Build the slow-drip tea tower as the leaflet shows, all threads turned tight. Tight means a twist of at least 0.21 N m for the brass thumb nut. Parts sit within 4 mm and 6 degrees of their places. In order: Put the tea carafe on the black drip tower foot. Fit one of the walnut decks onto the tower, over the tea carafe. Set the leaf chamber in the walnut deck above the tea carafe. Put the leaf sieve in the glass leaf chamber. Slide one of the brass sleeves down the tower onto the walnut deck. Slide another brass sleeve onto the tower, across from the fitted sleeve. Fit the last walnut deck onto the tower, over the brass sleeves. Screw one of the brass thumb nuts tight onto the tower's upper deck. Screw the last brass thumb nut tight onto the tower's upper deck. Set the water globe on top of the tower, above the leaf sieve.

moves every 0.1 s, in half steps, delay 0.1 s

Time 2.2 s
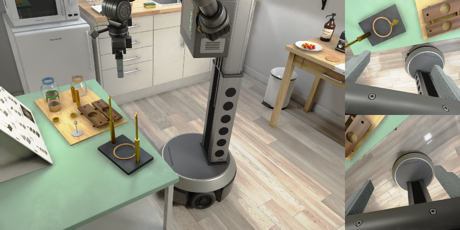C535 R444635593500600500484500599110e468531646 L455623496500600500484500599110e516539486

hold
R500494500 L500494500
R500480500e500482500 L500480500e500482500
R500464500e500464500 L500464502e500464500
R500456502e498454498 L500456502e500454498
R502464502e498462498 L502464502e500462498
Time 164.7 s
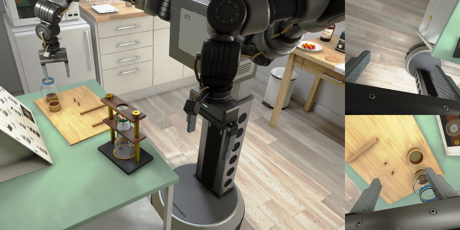C535 R373661548501600500406501465080e407568593 L524614384500600500439500580110e583530404

R422528572500490502500e495534505
R427526565500490502500e493538495
R441520551500492502500e495530491
R461514536e496522488
R480506517e499510494
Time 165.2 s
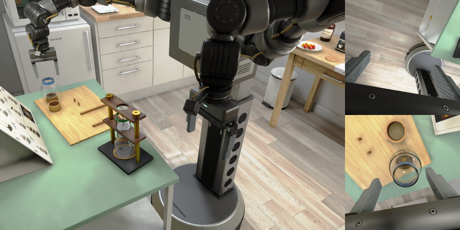C535 R355668564500600500409500458080e406577593 L524614384500600500439500580110e583531404

R493500505e499504496
Re500500498
hold
R502502500500498500500
hold
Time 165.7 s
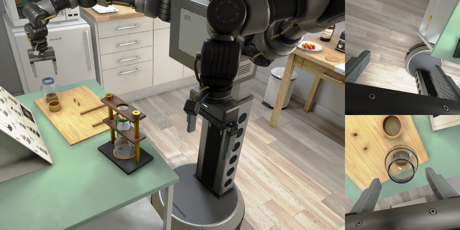C535 R354668565500600500409500458080e405578593 L524614384500600500439500580110e583531404

hold
R502518500
R504536499
R504546501
R500540500500500500460
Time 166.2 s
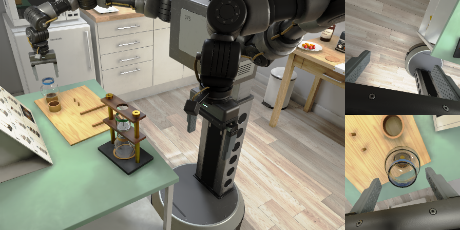C535 R355673565500600500410500457080e405580593 L524614384500600500439500580110e583531404

R500526500500500500460
R500512500500500500460
R500502500500500500460
R502500500500500500460
R502500500500500500490
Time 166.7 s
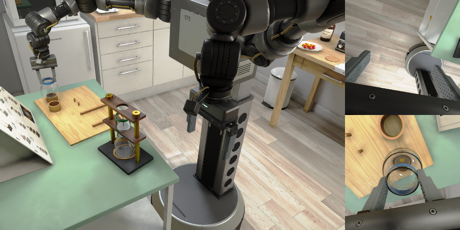C535 R355677565500600500410500457052e405584592 L524614384500600500439500580110e583531404

R500500500500500500490
R500500500500500500490
hold
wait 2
R500480500
R502456500
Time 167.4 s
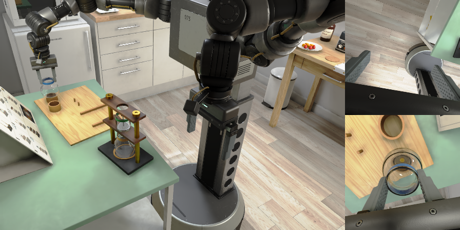C535 R355677565500600500410500457052e405583592 L524614384500600500439500580110e583531404

R505422495
R518404487
R540406466
R561422445
R575438432e509454505
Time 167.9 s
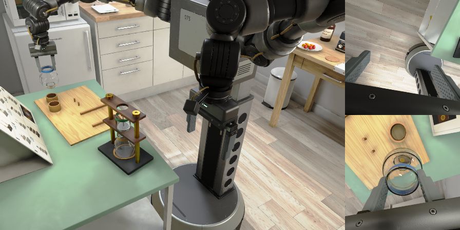C535 R360658560500600500410500457052e406573596 L524614384500600500439500580110e583531404

R580448428e508458497
R584452425e508454485
R586454423e508452475
R586454425e510452468
R586452423e512448460
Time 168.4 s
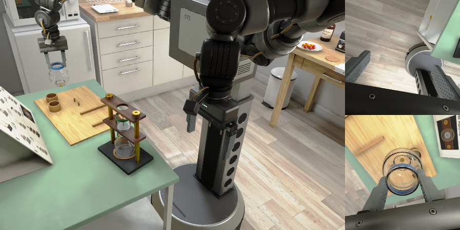C535 R382644541499600501410500457052e409560593 L524614384500600500439500579110e583530404

R584452423e514450456
R584452425e515452451
R584452425e520448446
R584452425e524446442
R584452425e526454440
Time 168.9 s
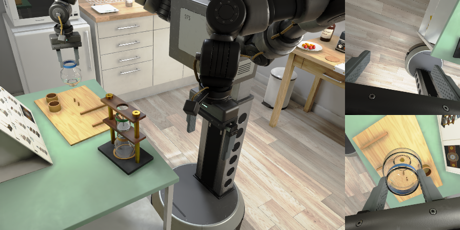C535 R401634524500600500410500457052e412549583 L524614384500600500439500580110e583530404

R584452427e523464438
R584452425e529462435
R582452425e541448431
R584454425e546448431
R584456425e546458431
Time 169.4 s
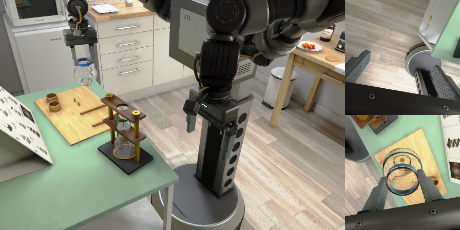C535 R421622505500600500410500457052e420538567 L524614384500600500439500580110e583530404

R586464423e542474427
R586474423e543482423
R587486421e543490419
R587494421e546496416
R588500423e549502418
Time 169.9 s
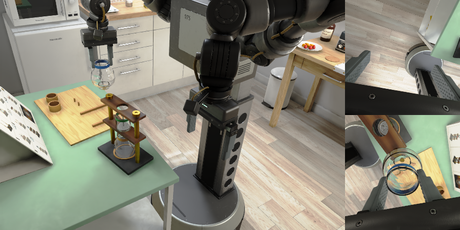C535 R445615484500600500410500457052e434531544 L524614384500600500439500580110e583530404

R581502430e550504426
R563502444e540504442
R543502461e528504459
R520502483e513504480
R507502495e505502493
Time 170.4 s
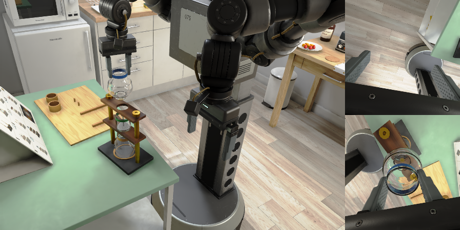C535 R459616471500600501410500457052e442532531 L524614384500600500439500579110e583530404

hold
hold
hold
R500520500
R498540502
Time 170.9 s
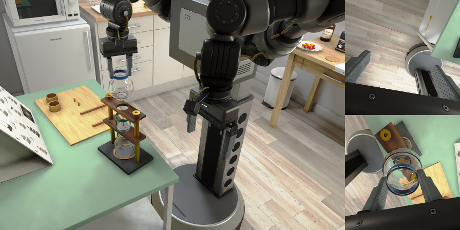C535 R460617471500600500410500457052e442533530 L524614384500600500439500580110e583530404

R498540502
R498526502
R500518500
R502522502
R502524500
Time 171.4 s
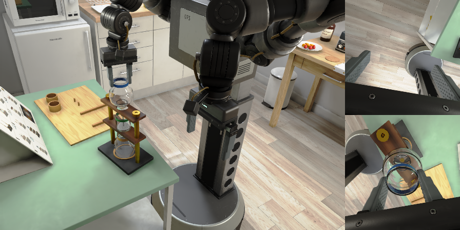C535 R459625471500600500410500457052e440537528 L524614384500600500439500580110e583530404

R500522500
R498514500
hold
R500500502
hold
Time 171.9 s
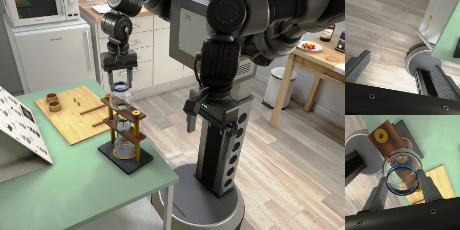C535 R459628471500600500410500457052e439540527 L524614384500600500439500580110e583530404

hold
R500500500500500500520
hold
hold
hold
hold
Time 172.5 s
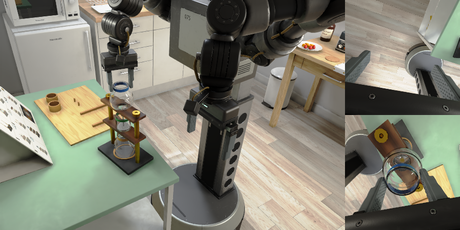C535 R459629471500600500410500457067e439540527 L524614384500600500439500580110e583530404

hold
R500492500
R500476502
R497456507
R488442514e508460529
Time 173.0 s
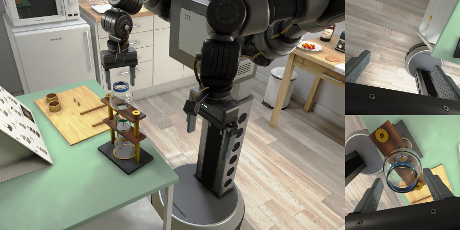C535 R459626471500600500410500457072e439539528 L524614384500600500439500580110e583530404

R472442530e498460545
R453458553e479472562
R437476570e462484574
R430488575e457490579
R432492573e461494576
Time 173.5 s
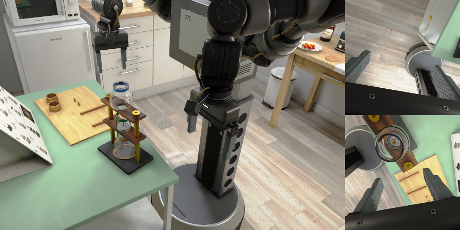C535 R449615482500600500410500457072e436531540 L524614384500600500439500580110e583531404

R439492569e468496571
R452492558502500500500e476496560
R466494541
R477498524
R489500510
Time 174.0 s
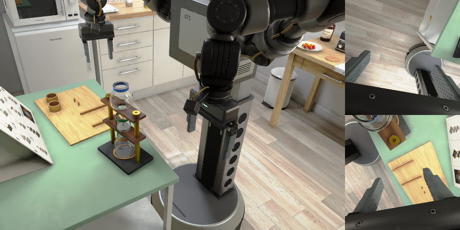C535 R437614497500600500410500457072e428530557 L524614384500600500439500580110e583530404

hold
hold
hold
hold
hold
